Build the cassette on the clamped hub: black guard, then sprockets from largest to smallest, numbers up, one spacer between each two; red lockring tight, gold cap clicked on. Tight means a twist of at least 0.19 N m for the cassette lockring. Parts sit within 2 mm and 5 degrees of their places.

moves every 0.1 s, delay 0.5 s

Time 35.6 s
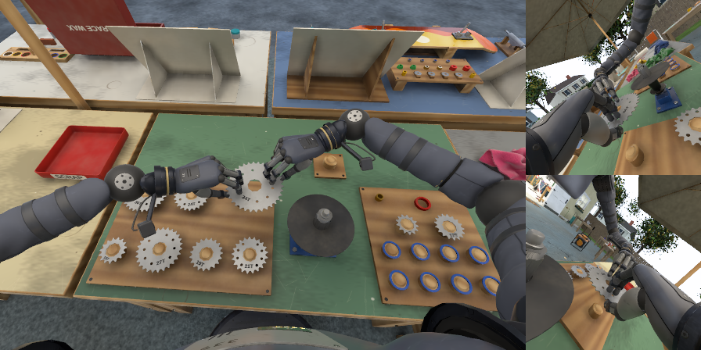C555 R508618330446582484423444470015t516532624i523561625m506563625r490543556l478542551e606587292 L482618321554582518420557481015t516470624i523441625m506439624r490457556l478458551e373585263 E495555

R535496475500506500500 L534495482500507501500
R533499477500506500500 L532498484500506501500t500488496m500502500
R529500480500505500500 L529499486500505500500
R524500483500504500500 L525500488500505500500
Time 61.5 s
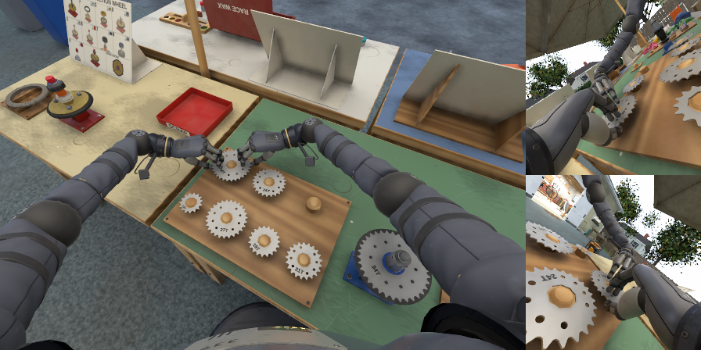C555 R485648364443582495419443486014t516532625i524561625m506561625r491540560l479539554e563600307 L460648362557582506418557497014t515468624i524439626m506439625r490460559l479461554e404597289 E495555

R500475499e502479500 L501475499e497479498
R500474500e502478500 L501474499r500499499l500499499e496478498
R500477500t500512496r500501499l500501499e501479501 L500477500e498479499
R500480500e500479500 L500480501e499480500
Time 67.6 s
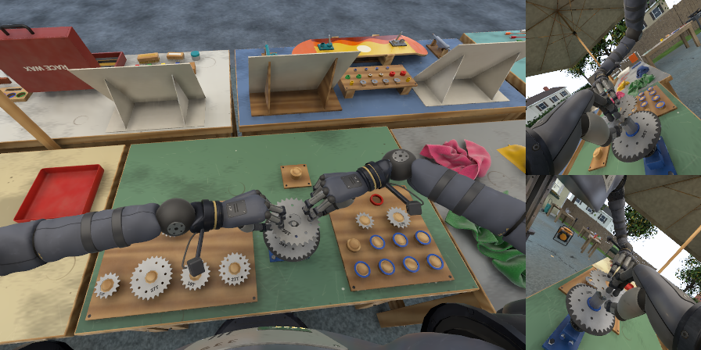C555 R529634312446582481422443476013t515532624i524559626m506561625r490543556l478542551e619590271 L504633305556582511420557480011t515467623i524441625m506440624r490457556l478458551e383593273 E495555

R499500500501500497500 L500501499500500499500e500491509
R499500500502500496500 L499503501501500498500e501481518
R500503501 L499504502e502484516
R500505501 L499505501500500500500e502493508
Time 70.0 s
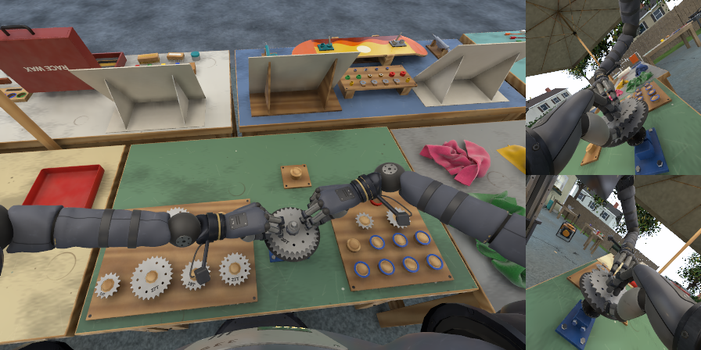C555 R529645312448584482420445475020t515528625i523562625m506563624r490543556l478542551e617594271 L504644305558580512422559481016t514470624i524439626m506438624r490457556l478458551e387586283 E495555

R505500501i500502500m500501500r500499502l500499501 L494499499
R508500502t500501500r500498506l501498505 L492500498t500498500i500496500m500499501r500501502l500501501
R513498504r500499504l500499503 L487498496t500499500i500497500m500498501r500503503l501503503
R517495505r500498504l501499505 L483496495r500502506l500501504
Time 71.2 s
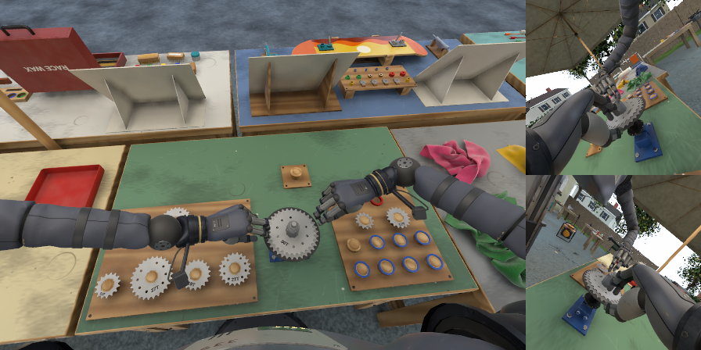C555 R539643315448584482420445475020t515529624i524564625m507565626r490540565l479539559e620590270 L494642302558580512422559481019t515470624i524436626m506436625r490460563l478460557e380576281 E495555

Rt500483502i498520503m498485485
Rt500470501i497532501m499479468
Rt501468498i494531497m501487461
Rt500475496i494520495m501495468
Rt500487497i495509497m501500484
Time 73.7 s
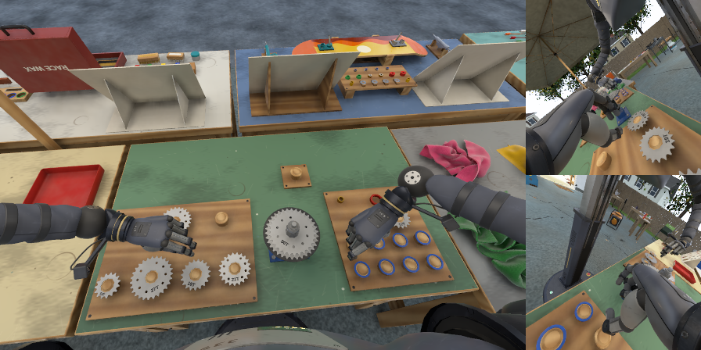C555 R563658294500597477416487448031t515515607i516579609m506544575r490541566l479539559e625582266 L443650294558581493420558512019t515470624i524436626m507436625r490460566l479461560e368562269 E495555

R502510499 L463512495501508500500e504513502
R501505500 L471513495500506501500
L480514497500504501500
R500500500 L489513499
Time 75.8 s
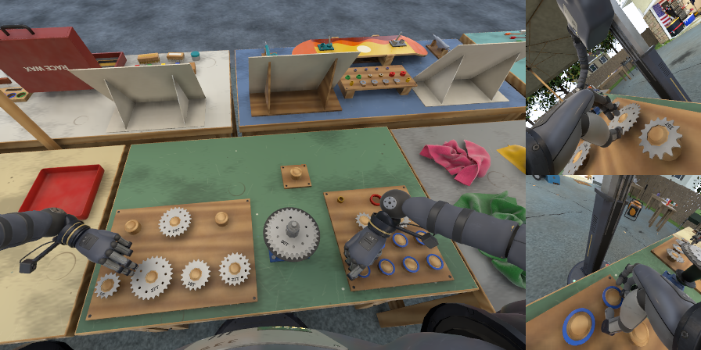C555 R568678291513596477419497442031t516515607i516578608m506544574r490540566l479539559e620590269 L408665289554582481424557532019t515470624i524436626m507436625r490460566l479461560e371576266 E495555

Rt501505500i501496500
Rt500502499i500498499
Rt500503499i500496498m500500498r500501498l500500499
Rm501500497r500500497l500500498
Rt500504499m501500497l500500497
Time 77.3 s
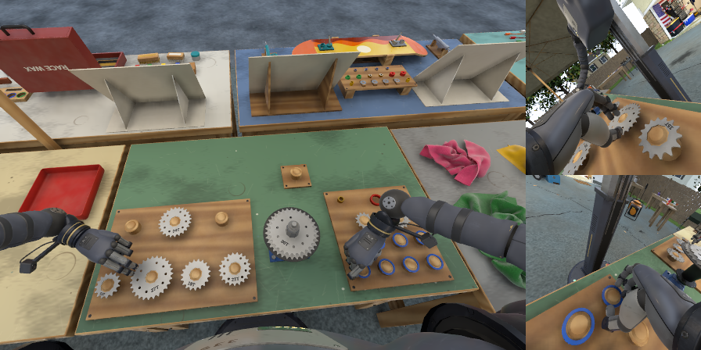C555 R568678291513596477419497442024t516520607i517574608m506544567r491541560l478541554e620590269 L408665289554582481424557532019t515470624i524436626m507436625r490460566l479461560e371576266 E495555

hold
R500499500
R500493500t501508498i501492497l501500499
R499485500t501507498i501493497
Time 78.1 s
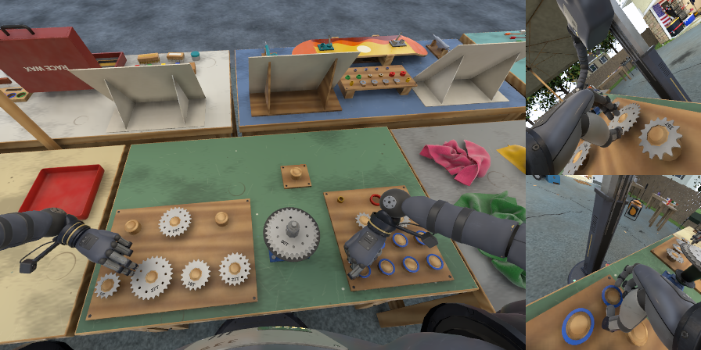C555 R568676291513596477419497442025t516520607i517573608m506545563r490543556l478541551e621589268 L408665289554582481424557532019t515470624i524436626m507436625r490460566l479461560e371576266 E495555

R467463511 L500500500
R466464512
R466464512
R466464512500500501500
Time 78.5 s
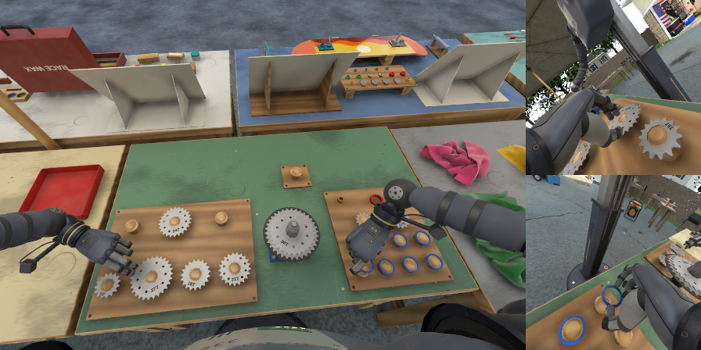C555 R562660293512597477419497442025t516520607i516573608m506545563r490543556l478541551e623584269 L408665289554582481424557532019t515470624i524436626m507436625r490460566l479461560e371576267 E495555

R464467512t501504499
R462472513e478505528
R461482514t500504499e474507529
R462492513
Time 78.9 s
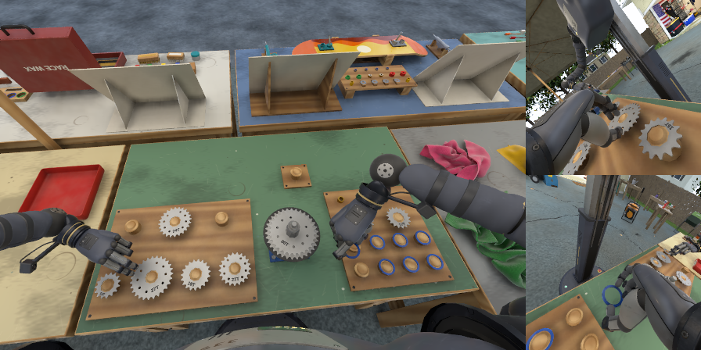C555 R547643298512597477419497442024t516520606i516574608m506545563r490543556l478541551e619586277 L408665289554582481424557532019t515470624i524436626m507436625r490460566l479461560e371576266 E495555

R466498512
R472500510500501501500
R479502507
R485505505
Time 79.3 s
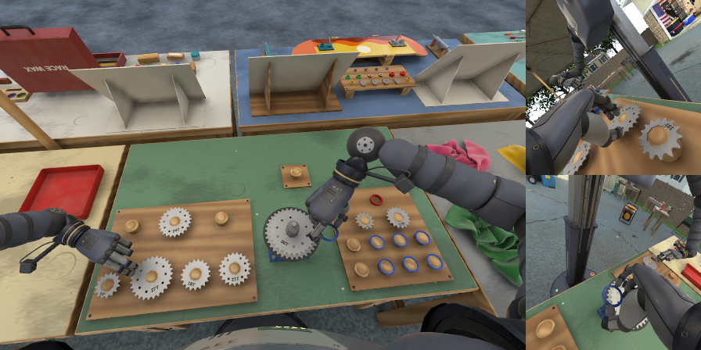C555 R532634303512597477419496442025t517520606i516574608m506545563r490543556l478541551e609589289 L408665289554582481424557532019t515470624i524436626m507436625r490460566l479461560e371576266 E495555

R492511503
R498515501
R500515500
R500512499
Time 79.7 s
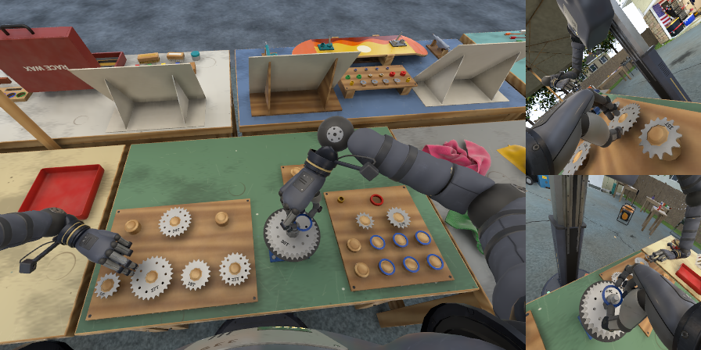C555 R518633308511597477418496442024t517520606i516574608m506545563r490543556l478541551e598592296 L408665289554582481424557532019t515470624i524436626m507436625r490460566l479461560e371576266 E495555

R500507499
hold
hold
hold
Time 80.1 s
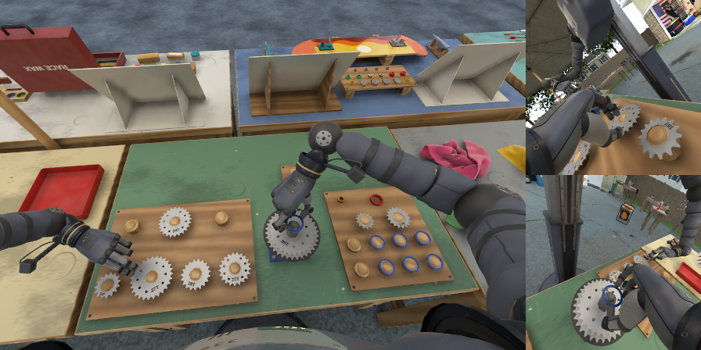C555 R517639309511597477418496442024t517520606i516574608m506545563r490543556l478541551e596595296 L408665289554582481424557532019t515470624i524436626m507436625r490460566l479461560e371576266 E495555

R501500500
R501502500
R500503500
R499504500
R500505500
R500505500
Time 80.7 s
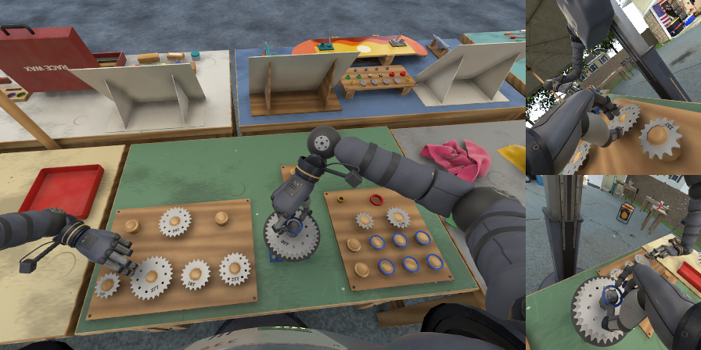C555 R517641309511597477418496442024t517520606i516574608m506545563r490543556l478541551e596596296 L408665289554582481424557532019t515470624i524436626m507436625r490460566l479461560e371576266 E495555

R500504500
R500503500
R501502500
R501502500
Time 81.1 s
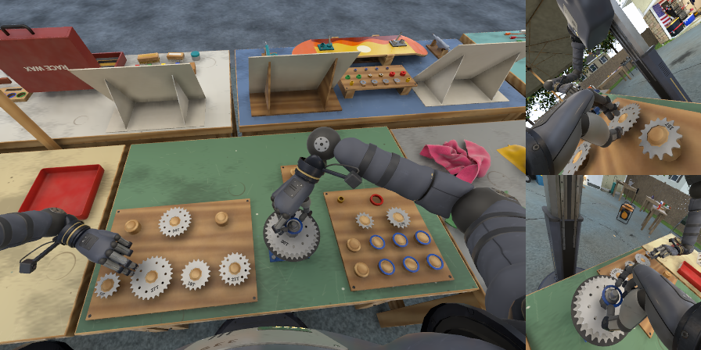C555 R517642309511597477418495442024t517520606i516574608m506545563r490543556l478541551e595596295 L408665289554582481424557532019t515470624i524436626m507436625r490460566l479461560e371576266 E495555

R500502500
R500502500t500503500i501496499
Rt500501500i500499500
Rt500499500i500501500
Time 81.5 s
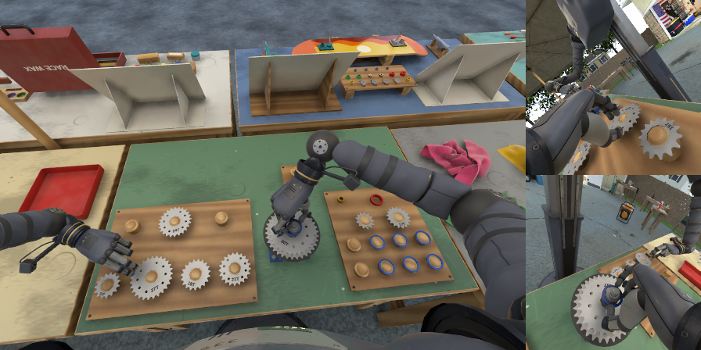C555 R517644309511597477418496442024t517520606i516574608m506545563r490543556l478541551e595597295 L408665289554582481424557532019t515470624i524436626m507436625r490460566l479461560e371576266 E495555

Rt499498500i499502500
Rt499496500i499504500
Rm500499505r500499502l500500503
Rm500500506r500498506l500499503
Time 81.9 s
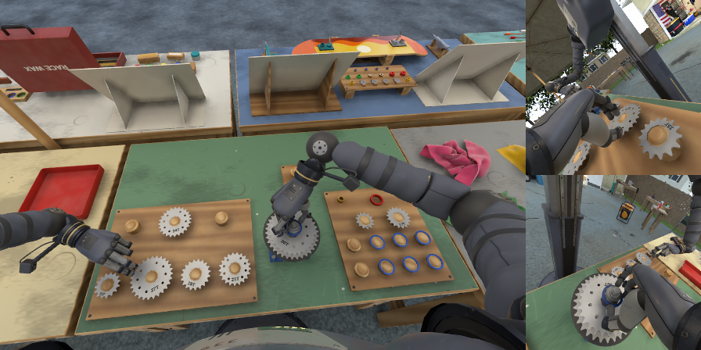C555 R517645309511597477418496442025t516520607i516574608m506545563r490543556l478541551e595597295 L408665289554582481424557532019t515470624i524436626m507436625r490460566l479461560e371576266 E495555

Rt500499500m500500506r500500505l501498506
Rm500500506r500499503l500499504
Rm500499505r500500502l500500503
R500499500r500500502l500500502
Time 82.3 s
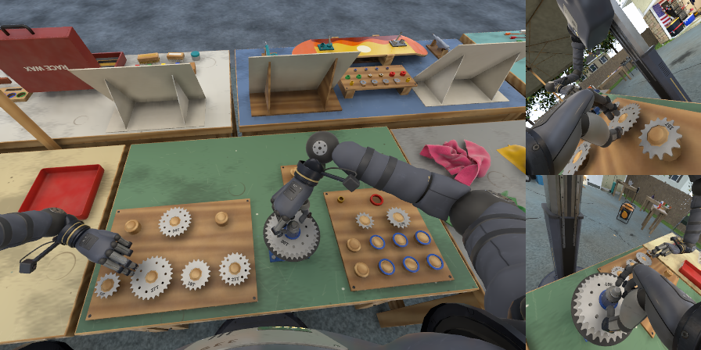C555 R517645309511597477418496442029t516517607i516577608m506545563r490543556l478541551e595597295 L408665289554582481424557532019t515470624i524436626m507436625r490460566l479461560e371576266 E495555

R500493500r500500502
R500485500m500500501r500500502
R500478500l500500501
R500473500r500500502
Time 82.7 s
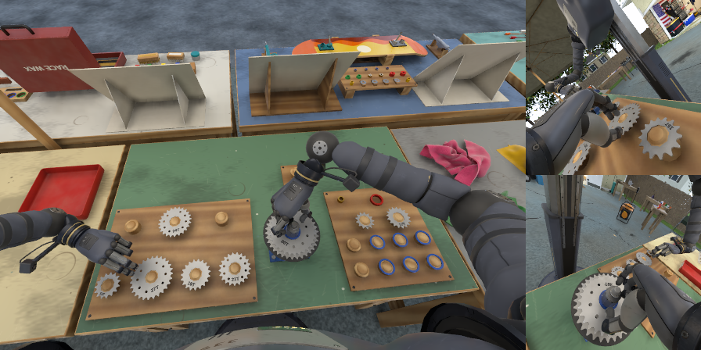C555 R517645309511597477418496442030t516516607i516578608m506544572r490541562l478540557e595597295 L408665289554582481424557532019t515470624i524436626m507436625r490460566l479461560e371576266 E495555

R500475499r500499501
R500481499r500499501l501499501
R500490500
hold
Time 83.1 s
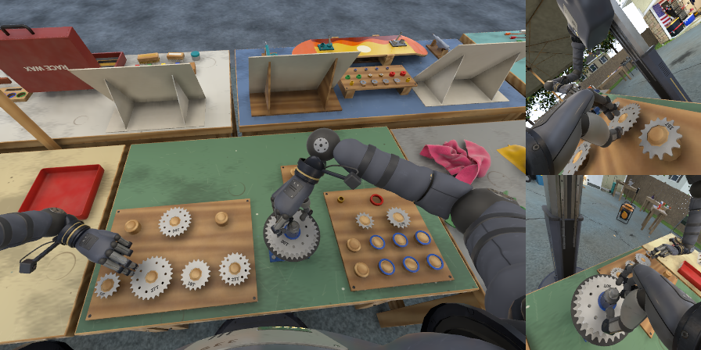C555 R517640309511597477418496442030t516516607i516578608m506543574r490541564l478540558e596595296 L408665289554582481424557532019t515470624i524436626m507436625r490460566l479461560e371576266 E495555

hold
hold
Rt500499502i500501502m500500501
Rt502495508i501507509m499501511
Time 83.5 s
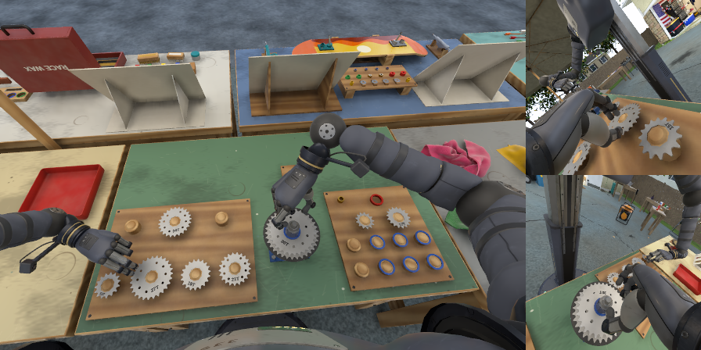C555 R517631309511597477418496442030t516516607i516578608m506543574r490540566l479539560e596593297 L408665289554582481424557532019t515470624i524436626m507436625r490460566l479461560e371576266 E495555

Rt503487515i503517516m498510532
Rt499478514i503524512m499538546
Rt498479507i505518505m501559536
Ri506508501m502543516
Rt499495499m502525501
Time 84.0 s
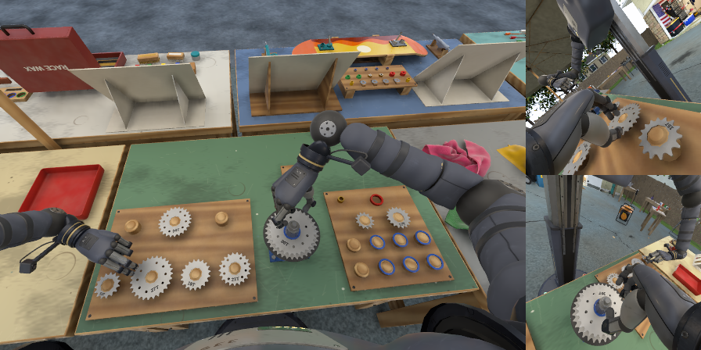C555 R517630309511597477418496442036t517512613i516584615m506543582r490540566l479539560e596593297 L408665289554582481424557532019t515470624i524436626m507436625r490460566l479461560e371576266 E495555

Rt499498499m500510499
hold
Rt500499500
Rm500501500
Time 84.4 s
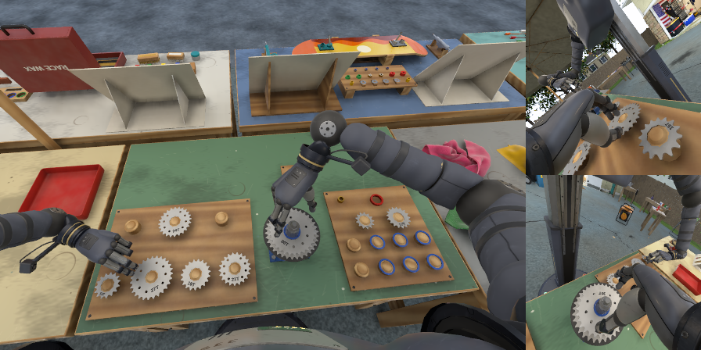C555 R517630309511597477418496442096t516490623i523605624m506598626r490540566l479539560e596593297 L408665289554582481424557532019t515470624i524436626m507436625r490460566l479461560e371576266 E495555

Rt500502501i500499501m500499500
R494499498501501502500t500515502i500486502m500491500e500498501
R485499495501504503500t500511501i500484501m500488500
R475500491501509505500t500511500m500488500
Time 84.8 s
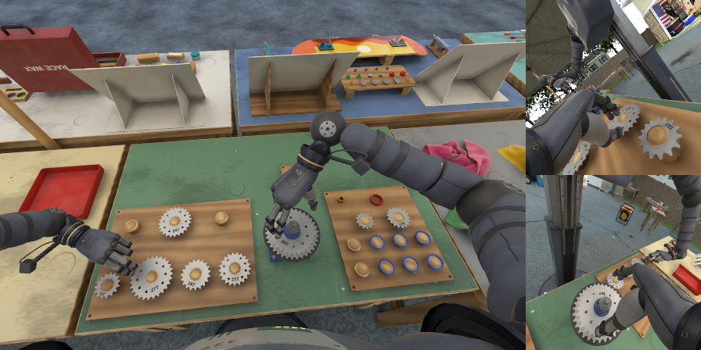C555 R517630309511597477418495442096t515488623i524605624m506606625r490540566l479539560e596593297 L408665289554582481424557532019t515470624i524436626m507436625r490460566l479461560e371576266 E495555

R465500487502512508500t500509499i500491499m500488500
R459501484503513509500t500512500i500488500m500488500
R456502483503514509500t500514500i500487500m500488500
R455504483503515510500t500512500i500488500m500488500
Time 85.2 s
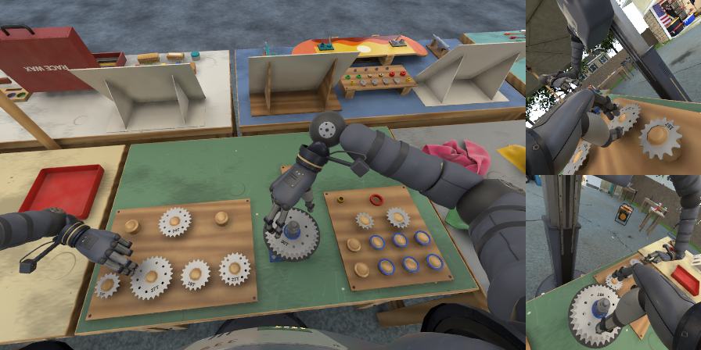C555 R513630308508597478417494445081t515499625i524593626m506598625r490540566l479539560e596593298 L408665289554582481424557532019t515470624i524436626m507436625r490460566l479461560e371576266 E495555

R456508484504515510500t500510500i500488500m500488500
R457513484504515510500t500509500i500489500m500488500
R458517484503515510500t500509500i500495500m500493500
R459520483503515510500t500503500i500497500m500495500
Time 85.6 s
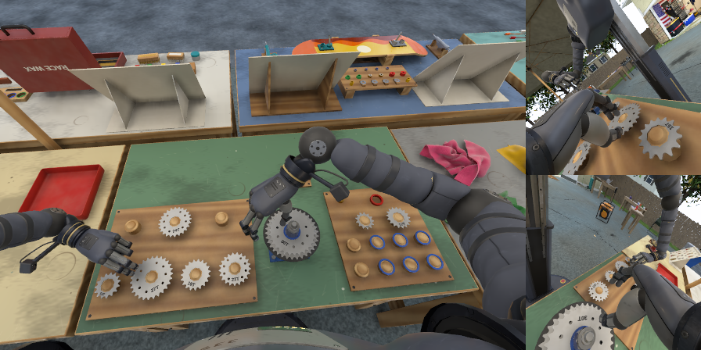C555 R495631301492598481409485461054t515512624i524579625m506582625r490540566l479539560e592599295 L408665289554582481424557532019t515470624i524436626m507436625r490460566l479461560e371576266 E495555

R460523484504515510500t500504500m500496500
R461525484504515510500t500502500i500498500m500498500l500500499
R461526484503515510500t501507498i499496499m500497498r500501498l500500498
R461527484504515509500t500502500i500499500m500498500r500501500l500501500
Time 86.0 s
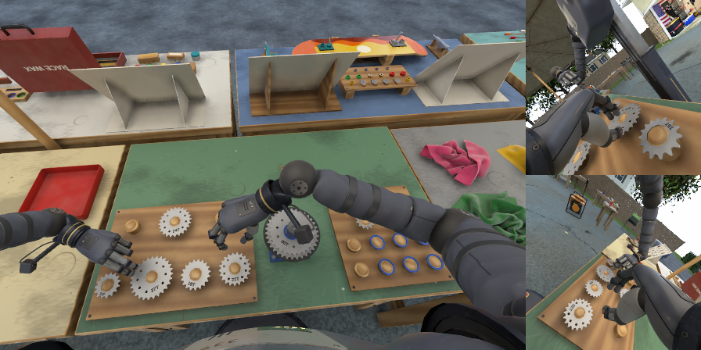C555 R475636295475596489405473482027t515525624i524566625m506568626r490540566l479539560e585610288 L408665289554582481424557532019t515470624i524436626m507436625r490460566l479461560e371576266 E495555

R461527485504515509500i500501500m501500500r500500501l500500501
R463525486504514509500l500500501
R466523486503513508500m500501500
R472522488503510506500
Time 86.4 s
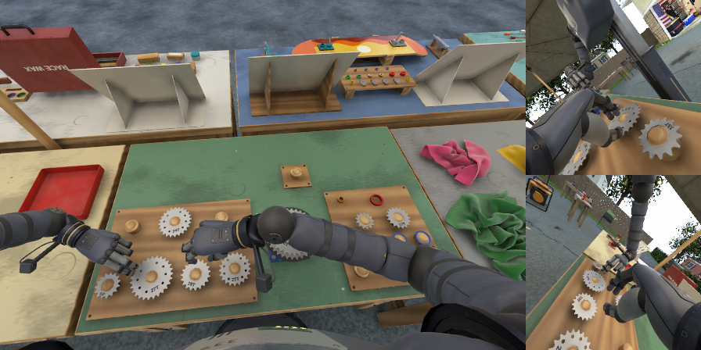C555 R457647288459591501409459501020t515529624i524563625m506564625r490540566l479539559e575624272 L408665289554582481424557532019t515470624i524436626m507436625r490460566l479461560e371576266 E495555

R480521491502507504500
R488519495501504502500
R495515498
R499509500
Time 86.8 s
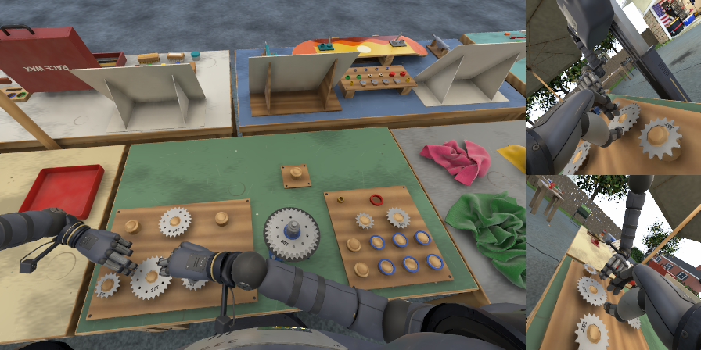C555 R440657282449585514417447518020t515529624i524564625m507564625r490540566l479539560e561632249 L408665289554582481424557532019t515470624i524436626m507436625r490460566l479461560e371576266 E495555

R500503500
hold
hold
R500501500 L500501500
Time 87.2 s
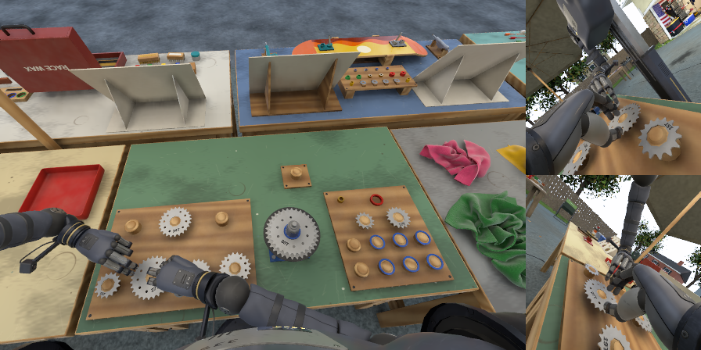C555 R434665280447583519420444522020t515529625i524564625m506564625r490540566l479539560e554633240 L408665289554582481424557532019t515470624i524436626m507436625r490460566l479461560e371576266 E495555

R500506500 L501506500
R501512500 L501512501501499500500
R501514500 L500515501
R500513500 L501514500
R498509501 L503509499
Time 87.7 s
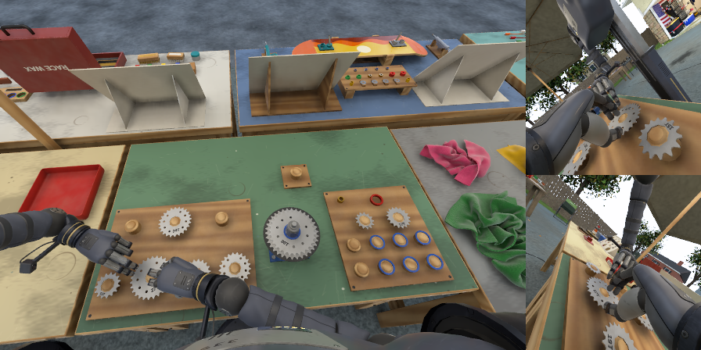C555 R434666280447583519420444522020t515529625i524564625m506564625r490540566l479539560e554633241 L408665289554582481424557532019t515470624i524436626m507436625r490460566l479461560e371576267 E495555

R496505502 L504505498
R494502502 L506502497
R494500502 L507501497
R496500501
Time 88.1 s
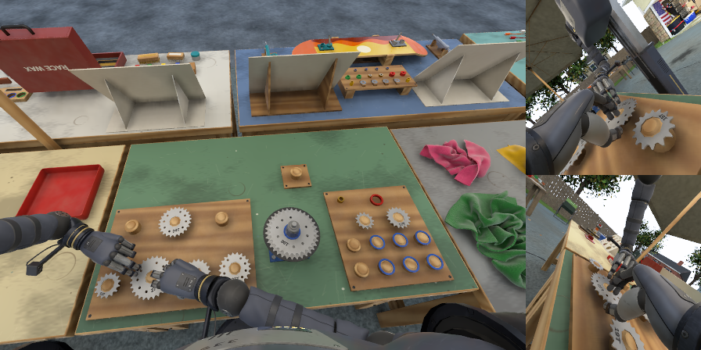C555 R434672280447583519420444522020t515529625i524564625m506564625r490540566l479539560e553633242 L408671289554582482424557532019t515470624i524436626m507436625r490460566l479461560e374581268 E495555

hold
hold
Rt500505500i500497500m500496500 Lt500497500i500506499m500503500
Rt500506500i500496500 Lt500496500m500504500
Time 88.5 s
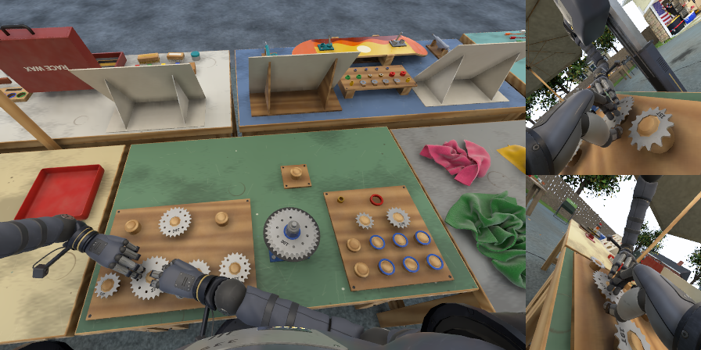C555 R431673281447583519420444522020t515529625i524564625m506564625r490540566l479539560e551633243 L411673288554582482424557532019t515470624i524436626m507436625r490460566l479461560e374582268 E495555

Rt500503500i500496500m500501500 Li500504500m500504501
Rt500500499 Lt501498499i499502499m500500499
Rt500506498m500497499r500500499l500500499 Lt501493498i499503499m499502499r500499498l500499498
Rt501510498i499497499m500495499r500500497l500500498 Lr500500497l500500497
Rt501510498l501500497 Lm500502499r500500497
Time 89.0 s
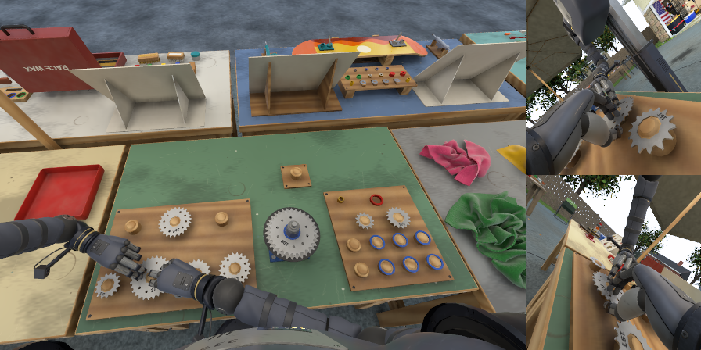C555 R431673281447583519420444522017t515531625i524562625m506563626r490540566l479539560e550633243 L411673288554582482424557532016t515469624i524438626m507438625r490460566l479461560e374582268 E495555

Ri499496499m500496499r500500497 Lt501492498i499504499m500502499r500500497l500500498
R500500500500500500500t501511497i500496498m500495498r500500497l501501497 Lt501491498i499505499m500503499r500500497l501499498
Rt501512496i500495498m500494498r500500497 Lt501489497i499506498m500503499r500500497l501499498
hold
Rt501512496r500500497l500500498 Lr500499497l500500498
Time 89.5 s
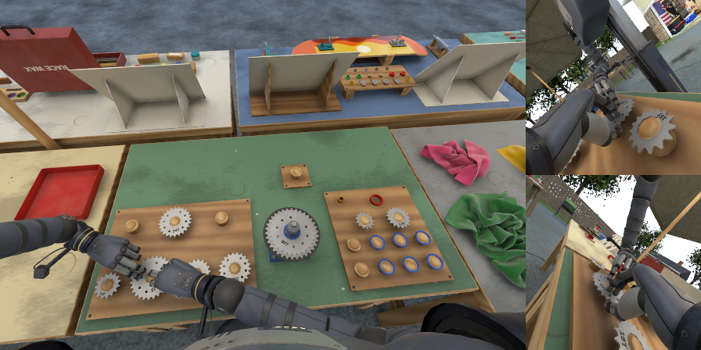C555 R431673281447583519420444522015t515532625i524562626m506563625r490540564l478539558e551633243 L410673288554582482424557532015t515469624i524439626m506438625r490460564l479461557e374582268 E495555

hold
R499500500 L501499500r500499498l500499498
R499494500r500501498l500501498 L501494500
R500485500 L501486500r499499498l500499498
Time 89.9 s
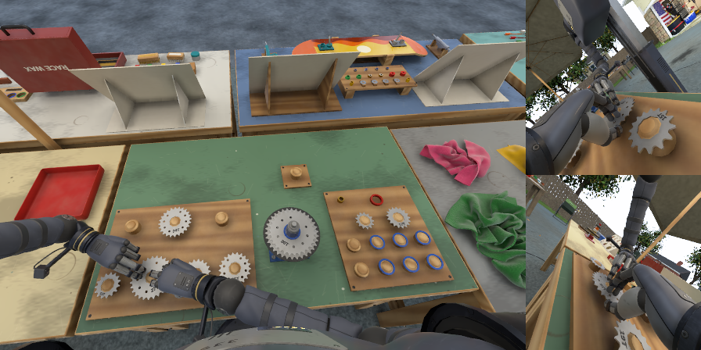C555 R431673281447582519421443522014t515533624i524561625m507562625r490540561l479540555e551633243 L410673288554582482424557532014t515468624i524439625m506439624r490460560l479460555e374582268 E495555

R504475502500499500500 L505475501500499501500
R511469504500498500500i499498499r499501499l500501499 L511468502500498501500
R524471507500497499500 L524471504500497500500i500503499r500498499
R536476510499497499500 L536476507500497500500
